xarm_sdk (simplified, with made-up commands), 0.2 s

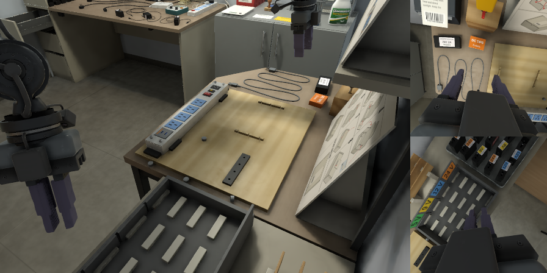R 311 -528 198, 30 -30 -91, -70 -71 0, 14. L 437 295 186, 17 -1 -99, -7 -100 0, 66. Base. Camera 616 -615 531, -41 66 -63, 86 51 -3
right.set_servo_cartesian([310.5, -528.0, 198.4, 179.9, -25.0, -44.8])
right.set_gripper_position(131)
left.set_servo_cartesian([437.0, 295.0, 186.5, -179.8, -9.9, -4.1])
left.set_gripper_position(599)
base.move(0.0, 0.0, 0.0)

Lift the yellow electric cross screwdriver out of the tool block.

right.set_servo_cartesian([310.7, -527.9, 198.1, 179.9, -25.0, -44.8])
left.set_servo_cartesian([483.7, 295.2, 188.4, -180.1, -11.7, -4.5])
base.move(0.1, 0.1, 0.0)
